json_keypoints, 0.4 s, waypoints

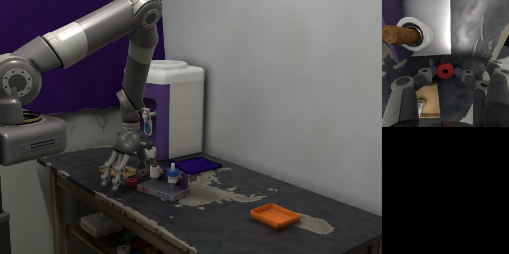R 540 81 32, 0 0 -100, -100 7 0, 38, tips 0 -32 175, 30 94 176, 0 30 178, -30 94 177. Base. Camera -641 -1147 635, 75 61 -24, 64 -77 2
{"arm": {"points": [539.5, 80.7, 152.2, 568.6, 78.4, 32.3, 510.6, 82.6, 32.2], "thumb": [0.0, -31.9, 175.2], "index": [30.3, 94.4, 175.9], "middle": [0.0, 29.5, 178.4], "ring": [-30.3, 94.5, 176.6]}, "base": [0.0, 0.0, 0.000]}

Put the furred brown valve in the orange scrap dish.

{"arm": {"points": [545.8, 63.7, 208.6, 580.4, 61.0, 88.6, 511.2, 66.0, 88.6], "thumb": [0.0, -37.5, 176.3], "index": [30.3, 114.4, 164.9], "middle": [0.0, 34.6, 178.2], "ring": [-30.3, 114.0, 165.5]}, "base": [0.1, 0.0, 0.000]}
